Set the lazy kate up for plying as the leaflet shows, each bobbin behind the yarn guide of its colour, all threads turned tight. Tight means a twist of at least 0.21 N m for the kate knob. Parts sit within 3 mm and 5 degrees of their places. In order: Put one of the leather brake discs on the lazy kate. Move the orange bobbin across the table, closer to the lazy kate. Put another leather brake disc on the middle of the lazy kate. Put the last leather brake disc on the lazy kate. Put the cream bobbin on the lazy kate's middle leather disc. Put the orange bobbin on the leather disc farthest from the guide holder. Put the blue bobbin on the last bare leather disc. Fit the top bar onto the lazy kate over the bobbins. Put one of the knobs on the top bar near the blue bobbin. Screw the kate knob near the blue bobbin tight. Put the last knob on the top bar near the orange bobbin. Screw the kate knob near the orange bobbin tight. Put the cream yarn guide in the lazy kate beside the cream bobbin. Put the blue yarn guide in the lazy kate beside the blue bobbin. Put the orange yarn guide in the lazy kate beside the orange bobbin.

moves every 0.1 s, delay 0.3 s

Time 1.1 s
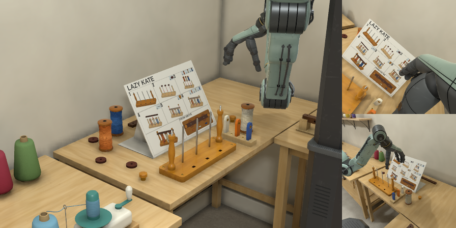C523 R567665767500600500418500557115t519487648i527625649m505626650r484626645e586665691

hold
Rm500498500
Ri497500500m500477498r500488501
Ri495500500m501448482r500451492
Ri493500499m502435455r502430465
Rm502453449r503439438
Rm502479463r504471444
Rm501495485
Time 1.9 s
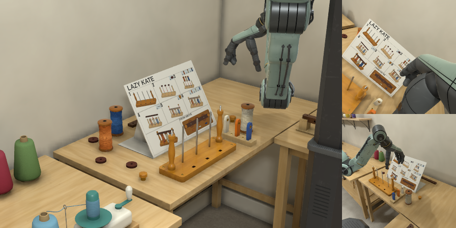C523 R567665767500600500418500557099t519487648i524624649m506586640r483593643e586665691

Rm501498492
Ri500501500m500500495
R493501499500501500500t500503501i500497500m500500496r500500499
R482501498500502500500t500507501i500494500
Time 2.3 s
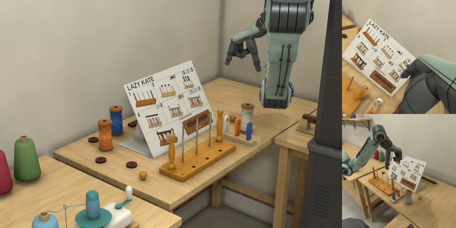C523 R567665767500600500418500557081t520487647i520621650m508553595r487548581e586665691

R469503495500503499500t500510501i500491500
R459504490501505499500t500511500i500490500
R455504483501506499500t500510500i500490500
R457505477501506499500t500510500i500489498
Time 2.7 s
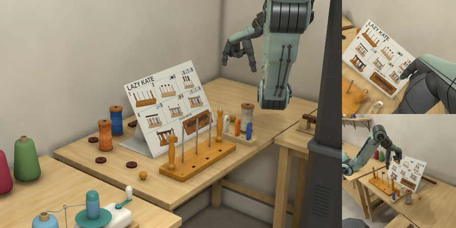C523 R562665767500600500419500559073t520492649i520616650m508553590r487548580e584666690

R462505471501506500500t500510500i500489492
R466505465500506500500t500510496i501490487
R471505461500505500500t500511488i501491483
R476505459500505499500t501510484i500497492
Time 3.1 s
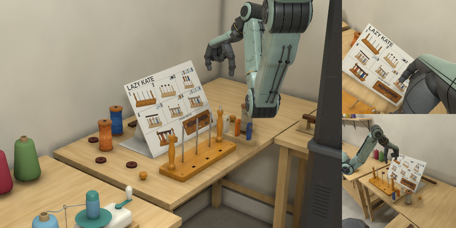C523 R543667759502600501425500566053t520505649i520602649m508553590r487548580e574671684

R482504464500504499500t502508484i501497493
R488503473500503500500i501498497
R494502485t500503499i501497499m500500499
R498501495t500506500i501494498m500500497r500500497
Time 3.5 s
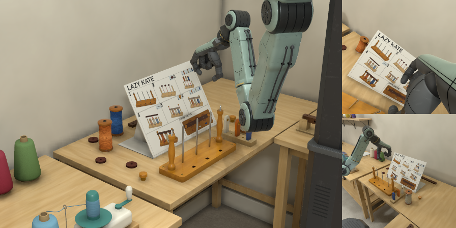C523 R531670742503600502431501572034t521519636i521591633m508553590r487548580e568677670

Rt500501499i500501500m500499500r499500500
Rm500500501r500500501
Ri499503501
B500500498
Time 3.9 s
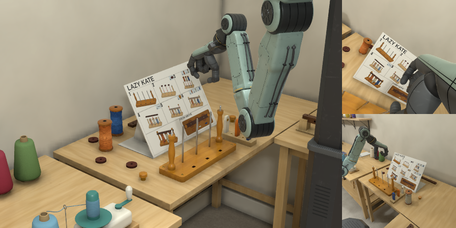C523 R529670736503600502432500574025t522525631i523586630m508553588r487548578e567679664

B500500492
B500500484
B500500475
R501499501 B500500468
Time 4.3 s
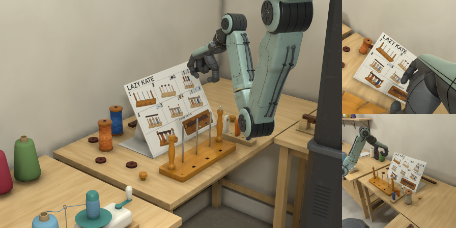C523 R529670736503600502432501574028t522523629i522589631m508552590r487548580e567679664

B500500461
R501500500 B500500455
B500500449
B500500445
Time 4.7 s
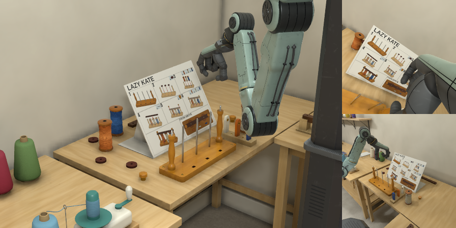C523 R539670741503600502439501579028t522523629i522589631m508552590r487548580e570679666

R501500500500501500500 B500500441
B500500437
B500500435
B500500434
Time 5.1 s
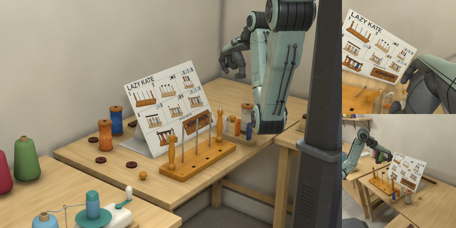C523 R559670749503600501452501588028t522523629i522589631m508552590r487548580e577679669

B500500434
B500500434
B500500436
B500500439
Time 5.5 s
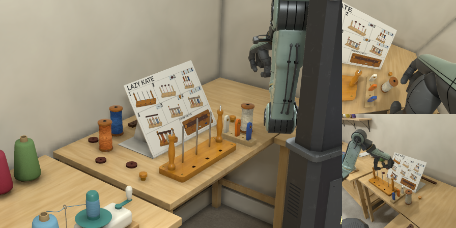C523 R585670753503600500471501596028t522523629i522589631m508552590r487548580e587679671

B500500443
B500500448
B500500453
R499500500 B500500459
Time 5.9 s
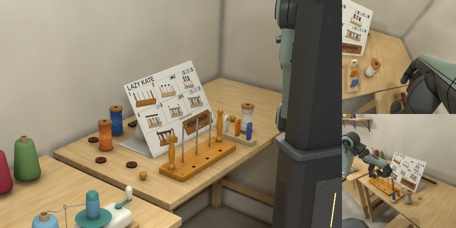C523 R611670752503600500490501600028t522523629i522589631m508552590r487548580e598679672

B500500465
B500500472
B500500480
R499500500 B500500488
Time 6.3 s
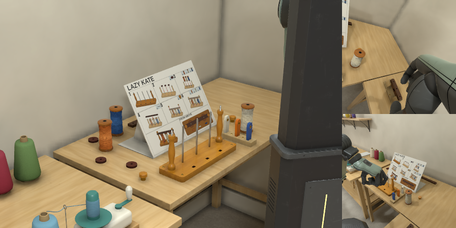C523 R629670748503600499504501600028t522523629i522589631m508552590r487548580e605679670

R498500501500499500500
B506500500
B516500501
B526500501
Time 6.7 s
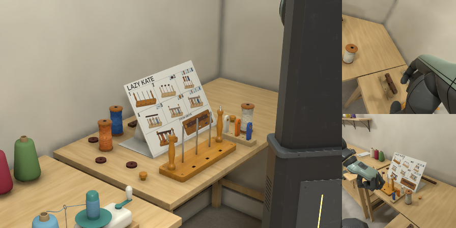C523 R636670746503600499510501600028t522523629i522589631m508552590r487548580e608679669

R500502504 B535500501
B543500501
R500500501 B550500501
B554500501
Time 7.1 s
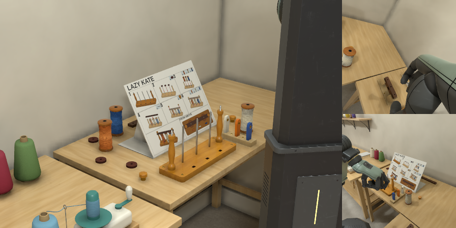C523 R634670754503600499509500600028t522523629i522589631m508552590r487548580e607679676

B557500501
B559500501
B559500501
B556500501
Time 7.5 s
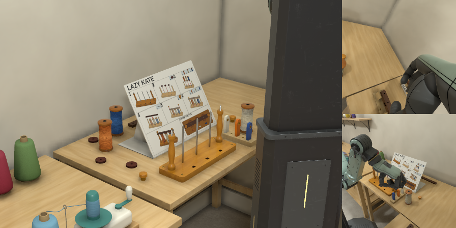C523 R631670776503600499508501600028t522523629i522589631m508552590r487548580e605679697

B551500501
B546500501
B539500501
B530500500
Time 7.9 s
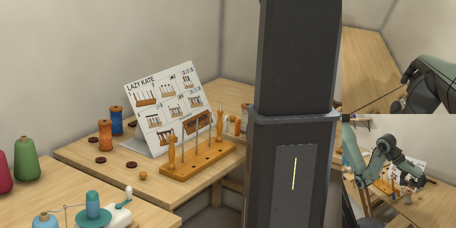C523 R627670802503600499508501600028t522523629i522589631m508552590r487548580e601679722

B520500500
B510500500
B502500503
B499500511
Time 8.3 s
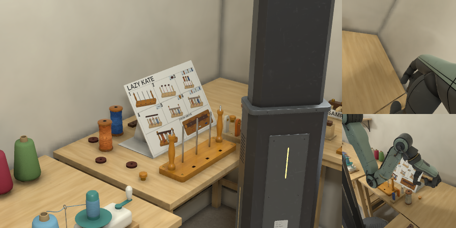C523 R625670818503600499508501600028t522523629i522589631m508552590r487548580e599679740

B500500522
B500500533
R498501502 B500500543
B500500551
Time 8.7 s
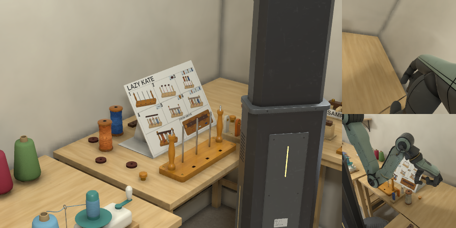C523 R622670819503600499506501600028t522523629i522589631m508552590r487548580e598679742

R499499499 B500500556
B500500559
B500500561
B500500561
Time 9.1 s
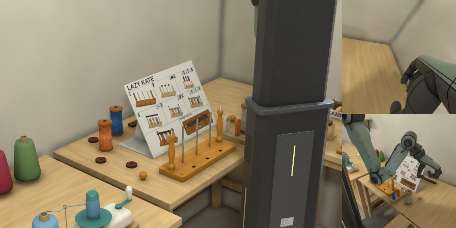C523 R604670824503600499492501600028t522523629i522589631m508552590r487548580e591679744

B500500558
B500500554
B500500548
B500500539
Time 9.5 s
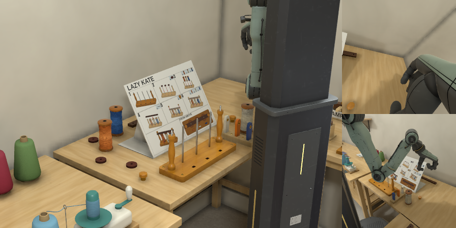C523 R579670825503600500474501596028t522523629i522589631m508552590r487548580e582679744

B500500529
R501500500 B500500519
hold
R501500500
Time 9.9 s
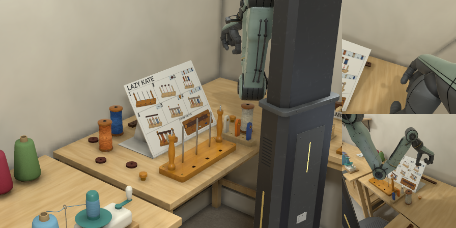C523 R561670823504600501461501592028t522523629i522589631m508552590r487548580e574679743

hold
hold
R500500500
hold
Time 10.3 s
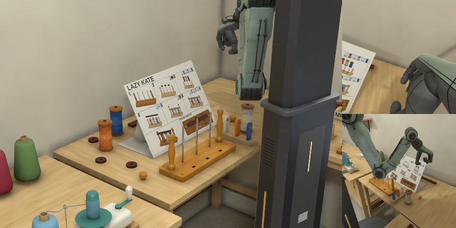C523 R558670823503600501459501591028t522523629i522589631m508552590r487548580e572679743

hold
R500501500
R500506500e500506500
R500512500e500513501
R500519500e500519500
R500523500e500522497
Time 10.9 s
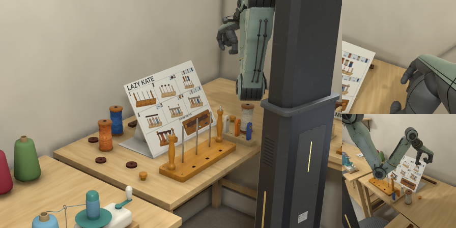C523 R559670823503600501459501591028t522523629i522589631m508552590r487548580e573679743

R500525500e500522496
R500523500e500521497
R500519500e500520500
R500519500e500520501
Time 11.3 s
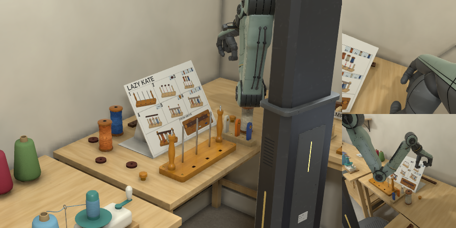C523 R559678823503600501459501591028t522523629i522589631m508552590r487548580e573687742

R500521500e500521500
R500521500e500521500
R500520500e500520501
R500519500e500520501
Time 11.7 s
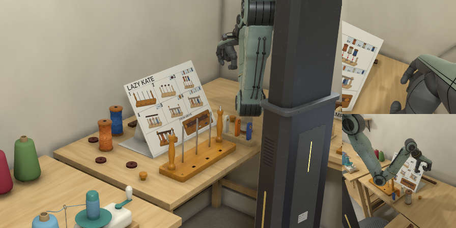C523 R559688823503600501459501591028t522523629i522589631m508552590r487548580e573696742

R500519500e500520501
R500519500e500520501
R500517500e500519503
R499511500e500515505
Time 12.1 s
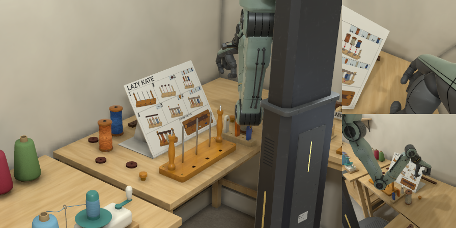C523 R559697823503600501459501591028t522523629i522589631m508552590r487548580e573705742

hold
hold
hold
hold
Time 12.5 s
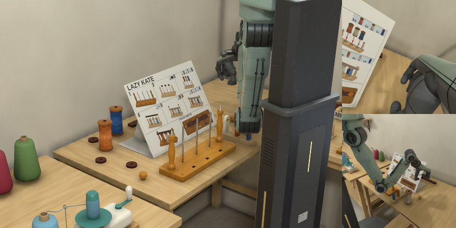C523 R559704823503600501459501591028t522523629i522589631m508552590r487548580e573713743

hold
R491501491501504497500
R481501482503508494500
R476500477504509492500
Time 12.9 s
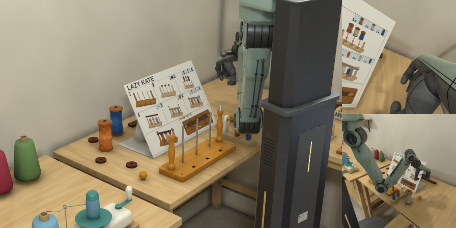C523 R558704823503600501459501591028t522523629i522589631m508552590r487548580e573713743

R476500477504509492500
R477500479504509493500
R478500480505508493500
R479499479506506492500
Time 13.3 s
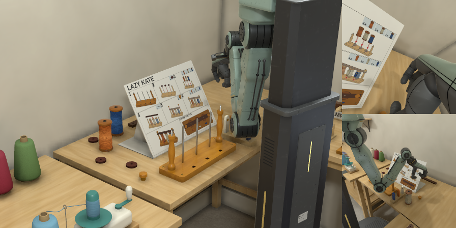C523 R552704817511599504468500595028t522523629i522589631m508552590r487548580e568715736

R479499479506506492500
R479499479506506493500
R479499480507505493500
R479498480508504493500
